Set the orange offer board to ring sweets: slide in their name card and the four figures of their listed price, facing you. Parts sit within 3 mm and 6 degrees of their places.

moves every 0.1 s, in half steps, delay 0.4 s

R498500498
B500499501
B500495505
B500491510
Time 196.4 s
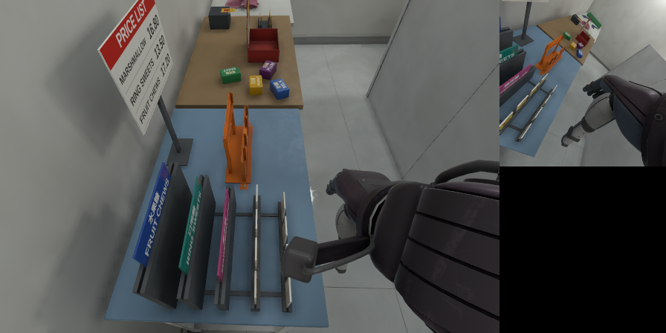C553 R527572283500600500514500599081t513490603i518589604m503590605r489590602l476588586e580520221

B501486516
B501481521
B501476526
B501472531
B502468535
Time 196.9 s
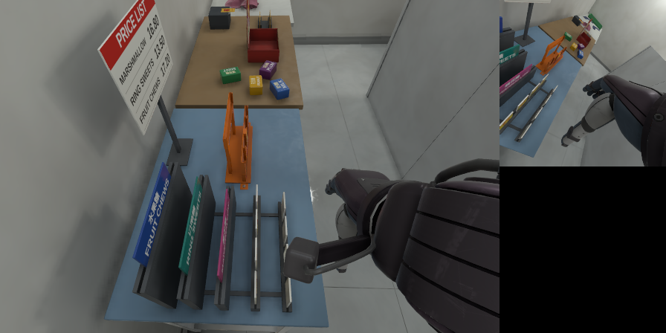C553 R527572283500600500512500599081t513490603i518589604m503590605r489590602l476588586e581520222

B502463540
B503459544
B503456549
B503453552
B504449555
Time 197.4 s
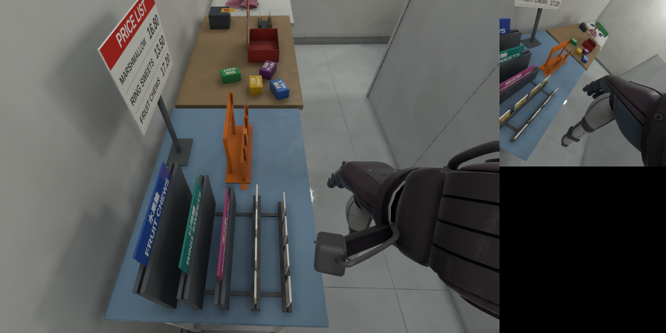C553 R529572286500600500501500600081t513490603i518589604m503590605r489590602l476588586e589520230

B504446559
B505443563
R498500502 B505441565
B505439567
B505438569
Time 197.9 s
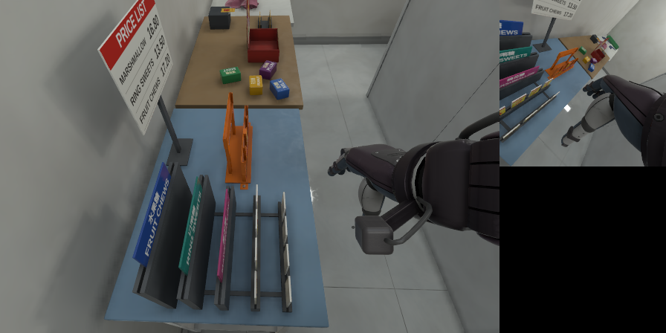C553 R533572291500600500483500598081t513490603i518589604m503590605r489590602l476588586e601520247

B506436571
B506435571
B506433573
B506433574
B506432575
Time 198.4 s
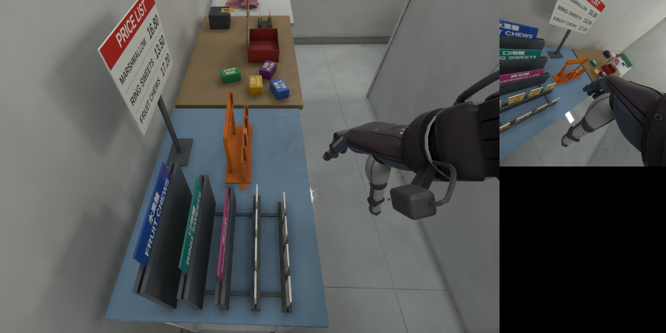C553 R535572300500600500459500591081t513490603i518589604m503590605r489590602l476588586e612520273

B506433574
B506434572
B506435571
B505435571
B505438569
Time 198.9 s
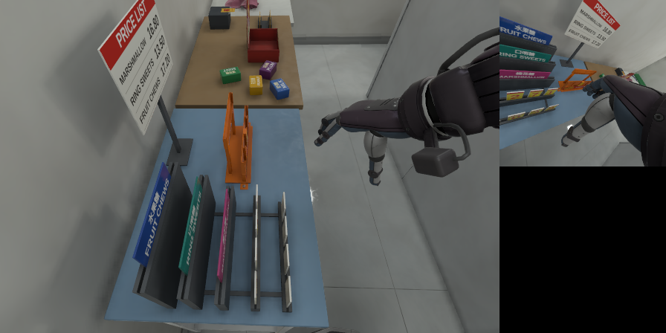C553 R536572308500600500438500579081t513490603i518589604m503590605r489590602l476588586e617520304

B505440567
B505441565
B505443562
B504446559
B504450555
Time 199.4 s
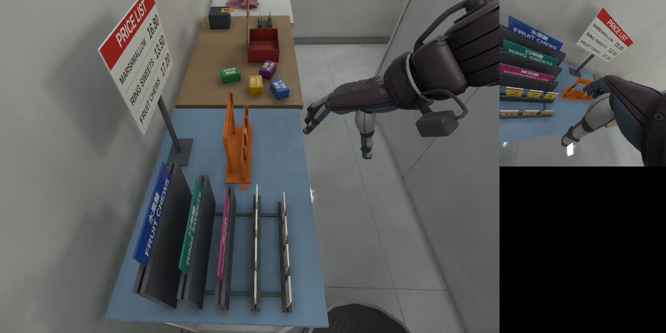C553 R534572319500600500419500558081t513490603i518589604m503590605r489590602l476588586e613520334

B503453552
B503457548
B502461543
B502465538
B502468534
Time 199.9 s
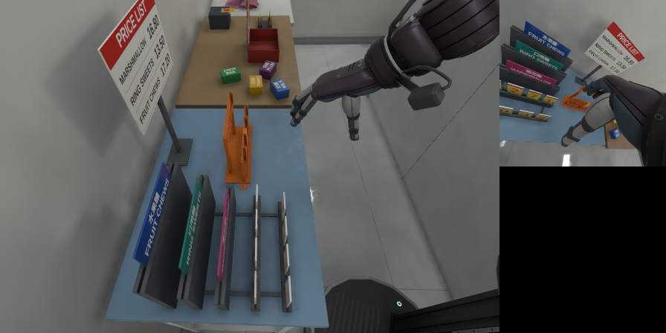C553 R530572326500600500408500539081t513490603i518589604m503590605r489590602l476588586e604520359

B502473530
B501477525
B500482519
B500487514
B500492509
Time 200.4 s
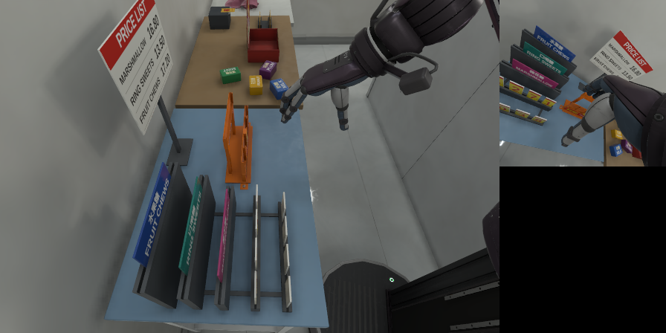C553 R527572330500600500403500525081t513490603i518589604m503590605r489590602l476588586e594520374

hold
hold
hold
hold
Rr500495501l500499500
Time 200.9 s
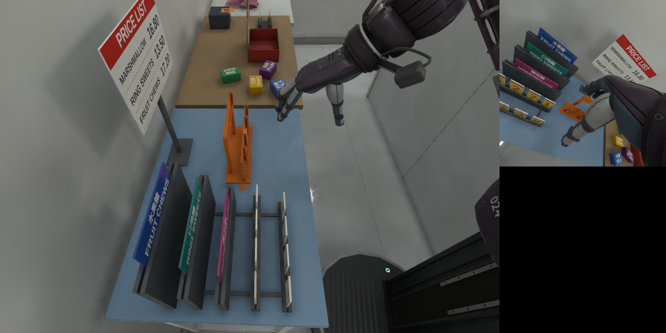C553 R526572331500600500402500520081t513490603i518589604m503590605r489590602l476588586e590520380

Ri501500500m501500500r500472498l501485506
Ri502500500m502500500r501448478l504459500
Rr502454460l506448479
Rr501475458l504463462
Rr501493477l501486466
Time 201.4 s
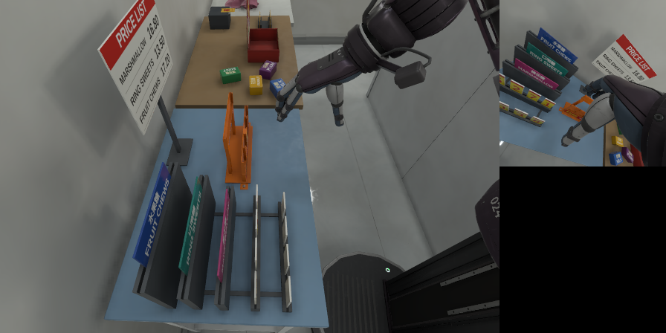C553 R526572331500600500402500520081t513490603i518589604m503590605r489586603l477586586e590520380

Rr500499493l500500482
Rr500500498l500500494
R496502494t500510501i500487501m500489500r500501497l501500498
R483504489500498500500t500512501i500485501m500488500
R462510481t500514501i500487500m500488500
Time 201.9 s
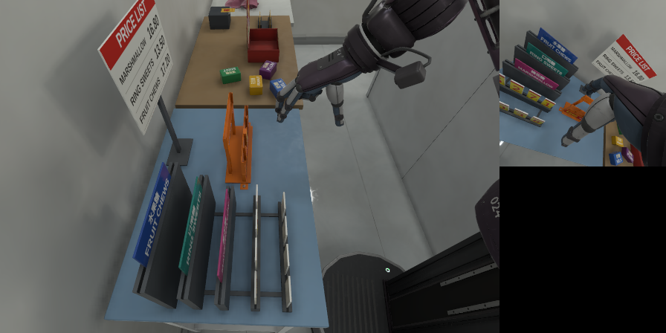C553 R526572331500600500402500520081t513489603i520589604m505590605r491534560l482532557e590520380

R442518470500496500500t500512500i500489500m500488500
R425524461500494500500t500512500i500488500m500488500
R419526458500492500500t500512500i500488500m500488500
R417526460500492502500t500511500i500488500m500488500e436512451
R419524460500494502500t500510500i500495500m500489500
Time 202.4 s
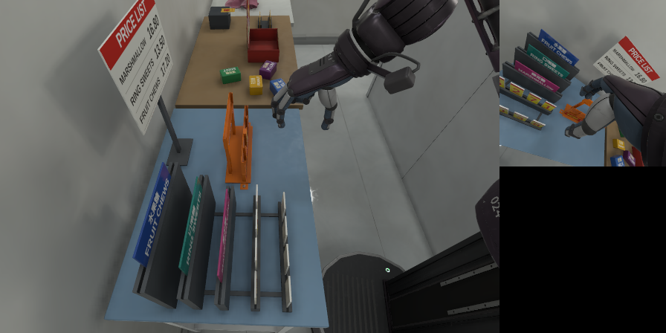C553 R523573330500600500402500519063t513501605i520574605m505578605r491534556l482533550e587520379

R419524460500494502500t500505500i500495500m500495500
R419524460500494502500t500503500m500496500
R417526460500492502500t500502499m500498499r500500499
R417524460500492502500t501512497i499494498m500493498r500500498l500500498
R419526460500492502500t500504499i500498499m500498499r500500499l500500499
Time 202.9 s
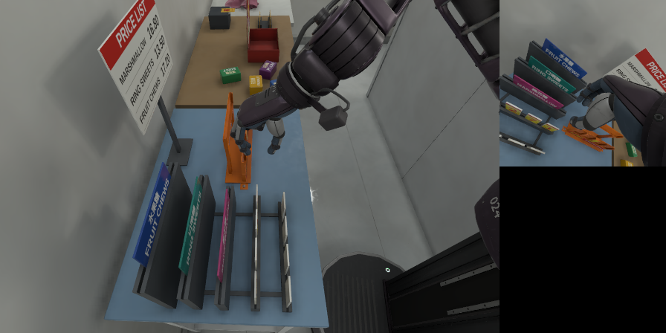C553 R501579320501600500401501513026t513519605i520558606m505558606r491534556l482533550e572523368

R421528460500494502500t501509498i500496499m500496499r500500498l500501498
R425536461500494502500t499496501i501503501m500503501r500500501l500500501
R435550467e459548439
R450560476500496502500t499494502
R471564484
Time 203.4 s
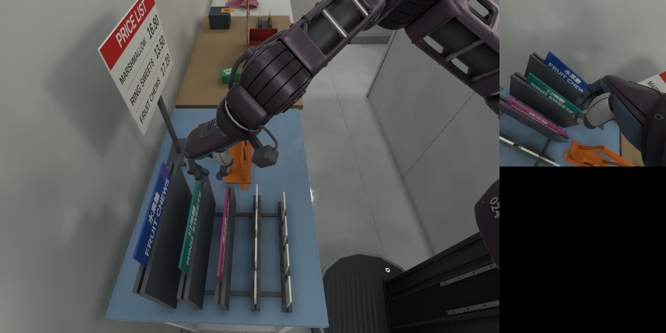C553 R483585311501600500400501507012t513527603i519552604m505553604r491534555l482533549e557532355

R485554491i500501500
R498538496
R500520498
hold
hold
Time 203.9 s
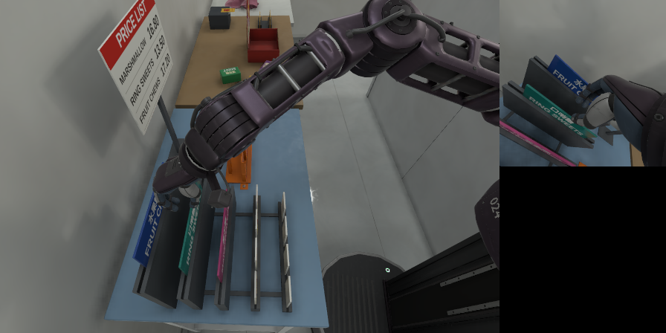C553 R469599305500600500400500504020t512523605i520555605m505555605r492534556l482533550e548544342

hold
hold
hold
R504498498
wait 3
R502508496t501504499i500499500m500499500
R502520496t501509498i499497499m500497499r500500498l500500498
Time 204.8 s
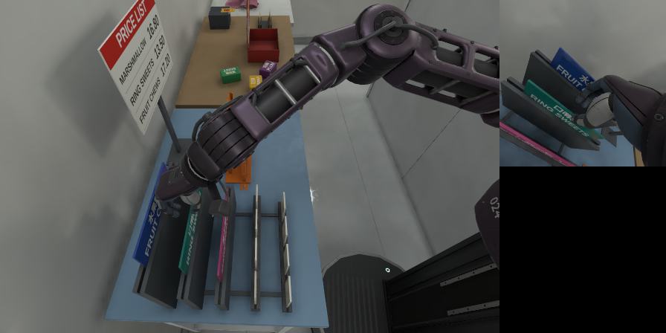C553 R468603304500600500400500504020t512523605i520556605m505555605r492534556l482533550e547547342

R502534498502500500500t500504499i500499500m500499500r500500499l501500500
R502540498t500505499i500498500m500498500r500500498l500500499
R502536498t500504499i500498500m500498500r500500498l501500498
R502524498t500499500i500501500m500499500r500500501l500500501
R502514498t500503499i500498499m500498499r500500499l500501500
R502508498m500498499r500500498l500501498
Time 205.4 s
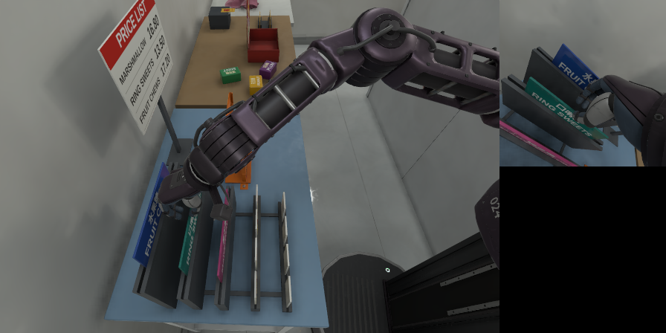C553 R468606304500600500400500504012t513529603i520554605m505554605r492534555l482533549e546549342

Rl501500498
Rr500500498l501500498
Rr500500498l500500498
Rr500500498
Rr500500498l500500498
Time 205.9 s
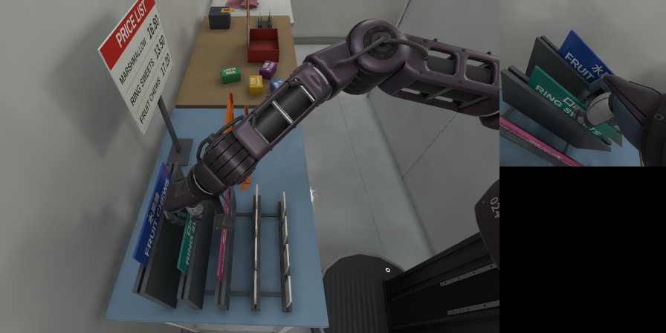C553 R468612304500600500400500504008t513531603i520552604m505551604r492534553l482533548e546552341

Rr500501498l500501499
Rl500501499
Rl500501499
Rr500501499
hold
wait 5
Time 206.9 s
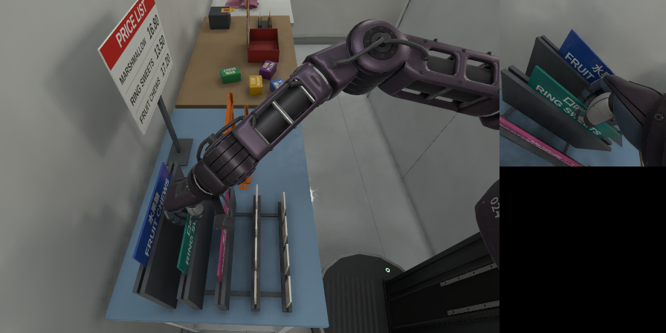C553 R468612304500600500400500504007t513531603i520551604m505550604r492535548l482535544e546552341

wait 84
R504500498
R508500497
hold
hold
hold
hold
hold
Rt500498502i500499501m500498501r500498507l501498506
hold
Rt500500502i500498501m500497501r500499506
Rt500503501i500496501m500496501l500500502
Rt500504500i500496500m500496500
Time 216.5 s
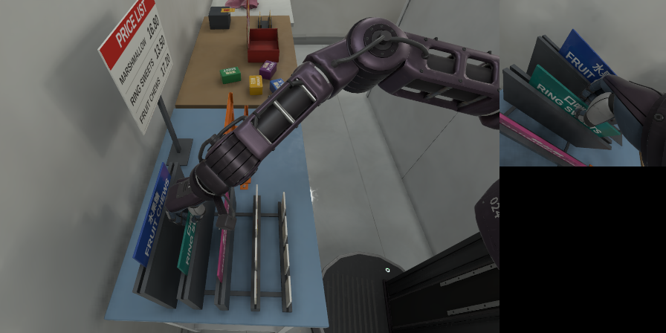C553 R469612304500600500400500504005t513533602i520551604m505550604r492535548l482534544e546551342

Rt500498500i500502500m500504500
Rt500489499i500508499m500511499
Rt500487499i500508500m500512499
Rt500492500m500506500
Rt500498500m500500501
